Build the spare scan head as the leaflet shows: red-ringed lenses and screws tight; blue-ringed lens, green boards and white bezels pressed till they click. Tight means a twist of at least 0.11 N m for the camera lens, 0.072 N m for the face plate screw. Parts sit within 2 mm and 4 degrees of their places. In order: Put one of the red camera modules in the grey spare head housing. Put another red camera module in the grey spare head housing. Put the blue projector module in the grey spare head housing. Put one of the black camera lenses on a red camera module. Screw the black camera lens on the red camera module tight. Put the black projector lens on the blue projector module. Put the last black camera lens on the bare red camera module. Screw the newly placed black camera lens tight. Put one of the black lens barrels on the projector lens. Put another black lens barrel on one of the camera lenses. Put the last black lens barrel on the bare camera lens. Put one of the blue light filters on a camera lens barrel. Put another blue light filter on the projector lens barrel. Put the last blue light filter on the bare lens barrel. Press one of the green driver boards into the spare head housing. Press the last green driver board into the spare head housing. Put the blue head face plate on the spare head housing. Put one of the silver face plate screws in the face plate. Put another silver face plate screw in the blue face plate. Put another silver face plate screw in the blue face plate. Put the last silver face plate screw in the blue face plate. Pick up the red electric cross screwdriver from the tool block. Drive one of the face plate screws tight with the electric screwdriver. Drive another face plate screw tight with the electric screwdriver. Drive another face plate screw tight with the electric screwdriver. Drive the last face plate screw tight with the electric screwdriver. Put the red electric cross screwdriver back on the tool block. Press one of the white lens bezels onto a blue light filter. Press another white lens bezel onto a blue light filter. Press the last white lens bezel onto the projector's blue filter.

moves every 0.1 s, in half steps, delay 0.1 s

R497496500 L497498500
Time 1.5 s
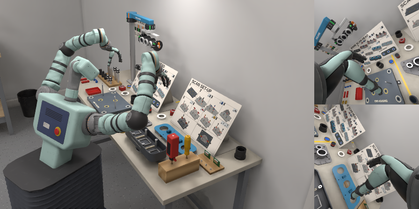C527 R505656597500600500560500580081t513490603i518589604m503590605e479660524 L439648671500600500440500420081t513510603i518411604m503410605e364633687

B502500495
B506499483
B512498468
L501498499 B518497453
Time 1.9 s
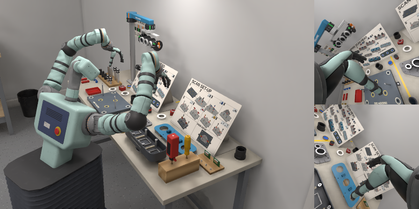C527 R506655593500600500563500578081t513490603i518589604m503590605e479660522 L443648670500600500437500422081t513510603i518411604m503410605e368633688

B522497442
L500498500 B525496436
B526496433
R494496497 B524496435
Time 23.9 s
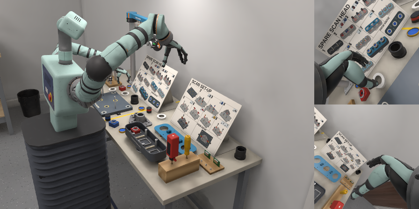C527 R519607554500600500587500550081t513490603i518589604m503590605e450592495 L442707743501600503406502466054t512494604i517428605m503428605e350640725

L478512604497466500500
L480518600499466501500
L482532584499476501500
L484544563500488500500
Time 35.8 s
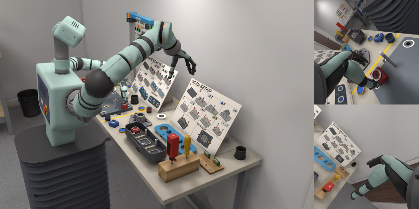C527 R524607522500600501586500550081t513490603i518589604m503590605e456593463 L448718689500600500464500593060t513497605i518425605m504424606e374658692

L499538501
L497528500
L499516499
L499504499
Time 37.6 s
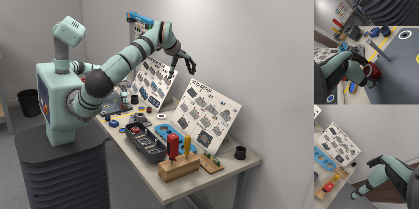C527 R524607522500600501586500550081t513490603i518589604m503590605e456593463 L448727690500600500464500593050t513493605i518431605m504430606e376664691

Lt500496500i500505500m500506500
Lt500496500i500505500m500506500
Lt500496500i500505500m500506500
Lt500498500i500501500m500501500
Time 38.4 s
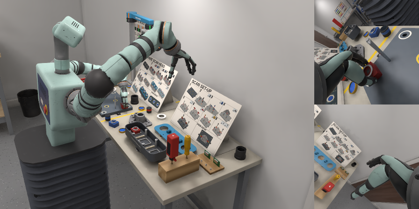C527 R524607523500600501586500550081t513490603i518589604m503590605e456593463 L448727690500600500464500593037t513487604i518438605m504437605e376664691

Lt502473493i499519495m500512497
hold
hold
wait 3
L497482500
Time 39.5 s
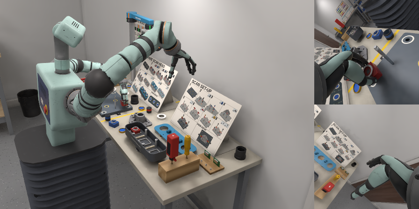C527 R524607523500600501586500550081t513490603i518589604m503590605e456593463 L448720690500600500459500591036t513487605i518439605m504438605e373660692

L495436488500442500500e447448508
L496440487499440499500e449448503
L496446484499440499500
L496460484499440499500
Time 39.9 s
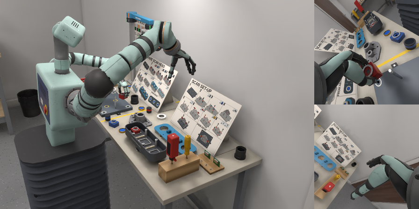C527 R524607522500600501586500550081t513490603i518589604m503590605e456592463 L447707688500600501424499565036t513487605i518439605m504438605e361647694

L498474486499440499500
L496490487500440500500
L496504484500440500500
L496518484500442500500
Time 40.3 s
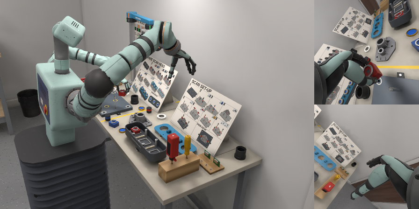C527 R524607522500600501586500550081t513490603i518589604m503590605e456592463 L447702685499600501403499523036t513487605i518439605m504438605e355638693

L496530484499442499500
L496530487499444499500
L498522491500450500500
L499512496501460499500
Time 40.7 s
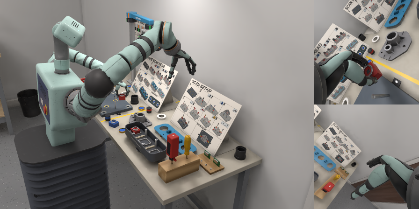C527 R524607522500600501586500550081t513490603i518589604m503590605e456592463 L446708682499600500402499480036t513487605i518439605m504438605e355641693

L499504499501470499500
L497500497500484500500
L499498499500494500500
L499498499
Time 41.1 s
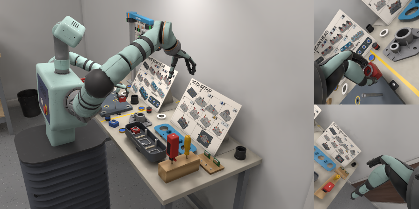C527 R524607522500600501586500550081t513490603i518589604m503590605e456592463 L446710681500600500409500458036t513487605i518439605m504438605e356645693

hold
hold
B498495500
B494485500
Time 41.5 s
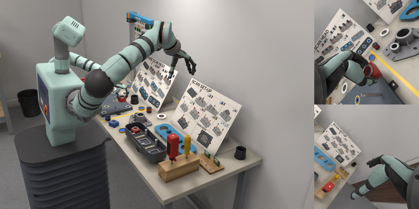C527 R524607522500600501586500550081t513490603i518589604m503590605e456592463 L446710681500600500410500457036t513487605i518439605m504438605e357645693

B489472499
B485460499
B482451499
B480446498
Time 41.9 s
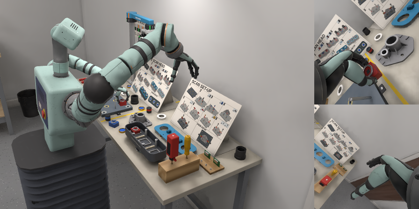C527 R526607508500600501587500550081t513490603i518589604m503590605e458593450 L449710666500600500410500457036t513487605i518439605m504438605e359645681

B480446498
Lt501472492m500510497 B481450499
L497500508500500500500 B484457499
B488468499
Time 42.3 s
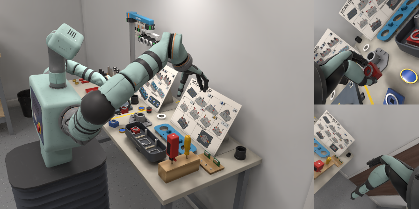C527 R531608481500600501587500550081t513490603i518589604m503590605e461592426 L454710640500600500409500458036t513487605i518439605m504438605e364645656

B492480500
hold
hold
hold
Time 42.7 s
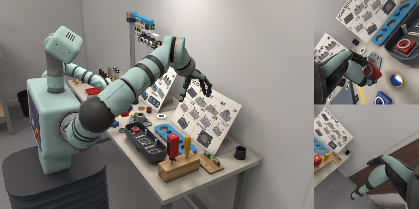C527 R531607473500600501587499550081t513490603i518589604m503590605e463592416 L455710633500600501409500458036t512487604i518439605m504438605e365645646

hold
hold
hold
hold
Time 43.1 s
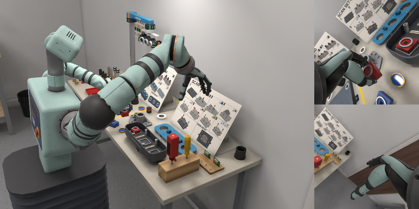C527 R531607475500600501587500550081t513490603i518589604m503590605e463593415 L455710634500600500409500458036t512487604i518439605m504438605e365645646

hold
hold
L509496483500498500500
L522492458
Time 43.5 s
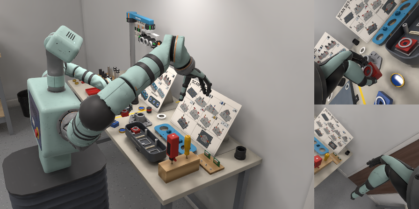C527 R531607475500600501587500550081t513490603i518589604m503590605e463592415 L455710633500600500409500458036t512487604i518439605m504438605e365645646

L534492436500498500500
L545492418
L548492413500498500500
L548490413500496500500
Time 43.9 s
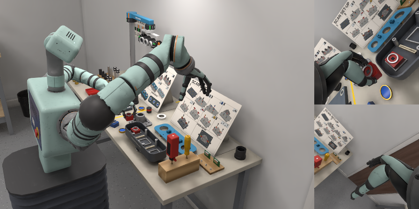C527 R531607474500600501587500550081t513490603i518589604m503590605e463592415 L464709618500600500410500456036t512487604i518439605m504438605e377654646

L548492413
L548494413500498497500
L546496411
L548496413500498500500
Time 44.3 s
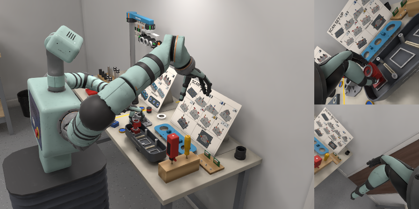C527 R532607475500600501587500550081t513490603i518589604m503590605e463592415 L476708599500600500411500454036t512487604i518439605m504438605e397664641

L548492413e594516449
L548490413500498500500e590508445
L546490414499496499500
L546490414
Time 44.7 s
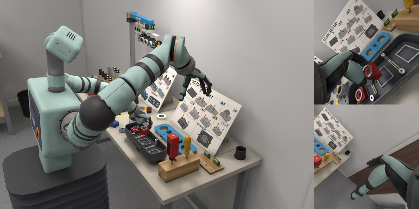C527 R532607474500600501587500550081t513490603i518589604m503590605e463592415 L487707580500600500412500452036t512487604i518439605m504438605e419668630

L545496416499498499500
L543504420
L534524436500498497500
L522544458
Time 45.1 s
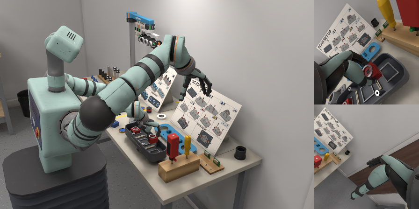C527 R532607474500600501587500550081t513490603i518589604m503590605e463592415 L498708561500600500413500451036t512487604i518439605m504438605e434670614

L508544482499498499500
L499534499
L497518503
hold
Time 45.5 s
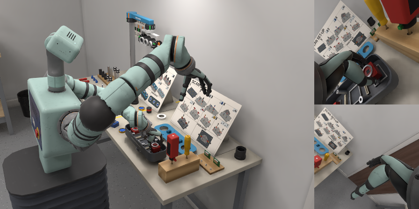C527 R532607474500600501587500550081t513490603i518589604m503590605e462592415 L500717558500600500414500449036t512487604i518439605m504438605e436675607

hold
hold
L497498500t503472492
L497502500
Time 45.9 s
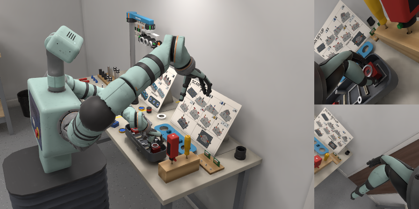C527 R532607474500600501587500550081t513490603i518589604m503590605e463592415 L500718557500600500414500450036t512487604i518439605m504438605e436675607

L497506500501500499500
L497506500
L499506501
L499506501
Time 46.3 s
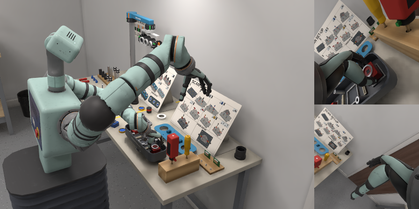C527 R532607474500600501587500550081t513490603i518589604m503590605e463592415 L500720557501600500414501450036t513487604i518439605m504438605e436676607

L497506500
L497506500
L497506500
L497506500
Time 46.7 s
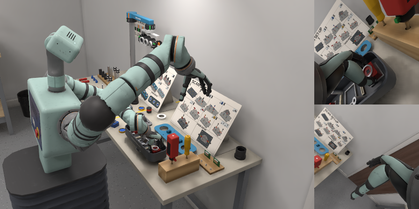C527 R532607474500600501587500550081t513490603i518589604m503590605e463592415 L501722557501600501414501450036t513487604i518439605m504438605e436677606

L497504500
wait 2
Lt502479496i500514497m500508498
Lt500493499i500505499m500503499
Lt500501500i500499500m500499500
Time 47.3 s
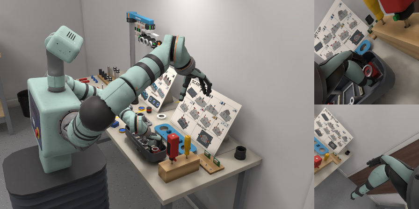C527 R532607474500600501587500550081t513490603i518589604m503590605e463592415 L501723557501600501414501450036t513487604i518438605m504438606e435677606

Lt500501500i500499500m500499500
Lt500502500i500499500m500498500
Lt500502500i500498500m500497500
Lt500505500i500495500m500493500
Lt500506500i500490500m500488499
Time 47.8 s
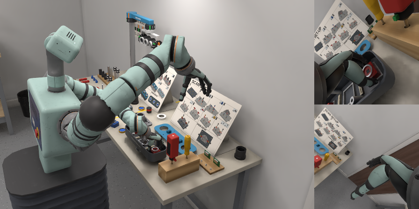C527 R532607474500600501587500550081t513490603i518589604m503590605e463592415 L500723557501600501414501450041t513490604i518436605m504436606e435677606

Lt500504500i500492500m500488499
Li500496500m500487499
Lm500488499
Lm500488499
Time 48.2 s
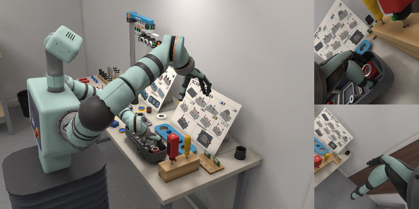C527 R531607474500600501587500550081t513490603i518589604m503590605e463592416 L500723557501600501414501450052t513495604i518427605m503432605e435677606

Lt500500501m500487499
Lt500500501
Lt501500500m500486499
Lt500500499m500486499
L505492506m500485499
L505474506e508482506
L502452509m500485499
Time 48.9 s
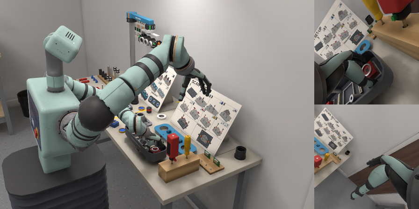C527 R531607474500600501587500550081t513490603i518589604m503590605e463592416 L500723557501600501414501449052t513493604i518427605m503430605e435677606

L489432524t500501500
L473424538500498503500m500497500
L454442559501494501500m500508501
L440468577500490500500m500510501
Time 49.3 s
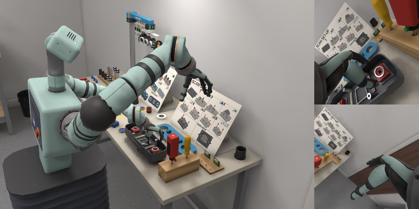C527 R532608474500600501587500550081t513490603i518589604m503590605e463592416 L498710561501600500414501449060t513494604i518427605m503416604e435672612

L434484585500488500500m500508501
L432492586501488501500e435486568
L435498586500490503500m500502500
L435500586500488503500
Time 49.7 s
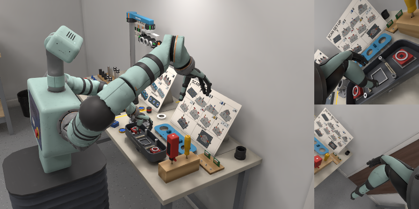C527 R531607474500600501587500550081t513490603i518589604m503590605e463592415 L484706579501600500418501442055t513494604i518427605m503426605e422670627

L434498585501488501500
L434498585501488501500
L435498586501488501500
L435500586500488503500
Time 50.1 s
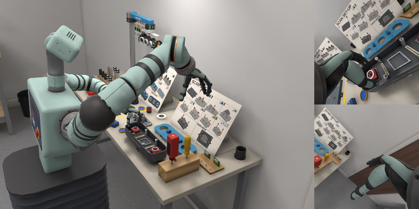C527 R532607474500600501587500550081t513490603i518589604m503590605e463593415 L470706597501600500424501436055t513494604i518427605m503427605e402666639

L434500585499488501500
L434498585500488500500
L435500583501490501500
L437504585501490501500
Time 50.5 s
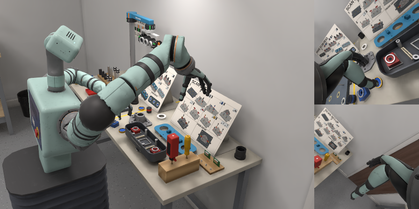C527 R531607474500600501587500550081t513490603i518589604m503590605e463592415 L455706616500600500430500429055t513494604i518427605m503427605e379657646

L437512582500488500500
L441522578500488500500
L452538563
L466550542500496500500
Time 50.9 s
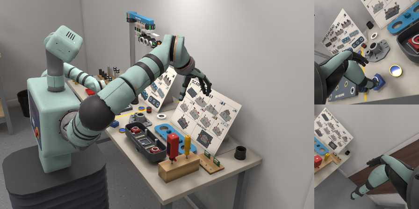C527 R531607474500600501587500550081t513490603i518589604m503590605e463592415 L441710634500600500436500423055t513494604i518427605m503427605e360644645

L484546521
L494536505
L499518499
hold
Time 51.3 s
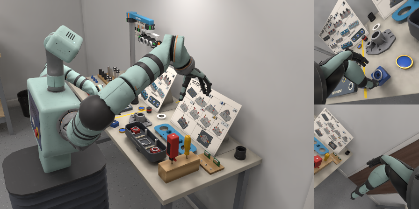C527 R531607475500600501587500550081t513490603i518589604m503590605e463592415 L437720640500600499437499422055t513494604i518427605m503427605e356647644

L499498499
hold
L499500499t500502500i500497500m500498500
L497514497503496500500t500503500m500497500
L497528497503494500500e508524500
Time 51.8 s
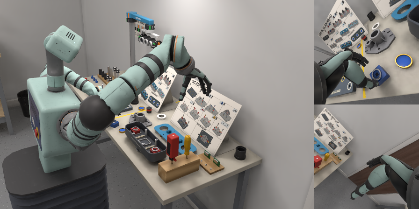C527 R531607474500600501587500550081t513490603i518589604m503590605e463592415 L437721640500600499437500422055t513495604i518427605m503427605e357648644

L499538499
L499540499
L496530498
L497516500
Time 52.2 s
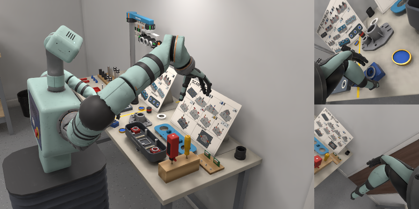C527 R532607475500600501587500550081t513490603i518589604m503590605e463592415 L437729640500600500439500421060t513497604i518425605m503424605e358654644

L499506499
hold
hold
hold
